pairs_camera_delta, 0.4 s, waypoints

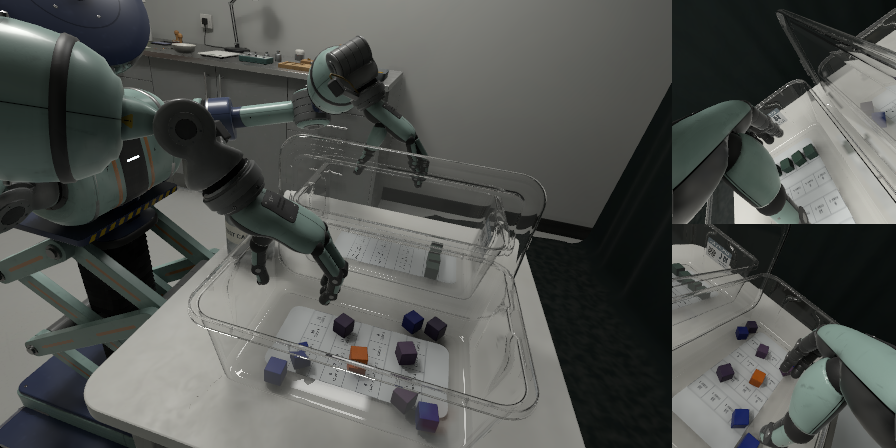R -53 70 468, -8 81 59, 100 10 0, 65, tips 15 7 125, 21 87 126, 4 88 125, -12 88 122. L 101 -95 711, -9 86 50, -96 -21 19, 96, tips 15 12 123, 21 -106 124, 4 -106 125, -13 -107 122. Camera 1216, 9 -86 -50

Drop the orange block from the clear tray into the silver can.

R: position x=+88 y=+80 z=+54 rotation rx=+3.6 ry=-4.6 rz=-3.7 grip=-2 thumb thumb_x=+0 thumb_y=+0 thumb_z=+0 index index_x=+0 index_y=-1 index_z=+0 middle middle_x=+0 middle_y=-1 middle_z=+0 ring ring_x=+0 ring_y=-1 ring_z=+0 | L: position x=+0 y=+0 z=+0
